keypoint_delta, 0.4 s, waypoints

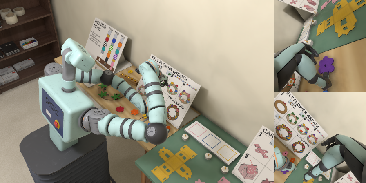R 116 893 1025, 0 100 0, 77 0 64, 61, tips 13 -11 103, 13 89 104, 5 37 63. L 132 1238 1025, 3 100 -1, -95 3 31, 33, tips 13 -8 92, 13 -71 93, 5 -36 62. Base. Camera 1253, 0 66 75, 100 0 0

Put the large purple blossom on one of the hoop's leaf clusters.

R500500500504500503497500497t500500500i501500500m500500500 L498518501502501498502500498t501501500i500500500m500500500 B500500500
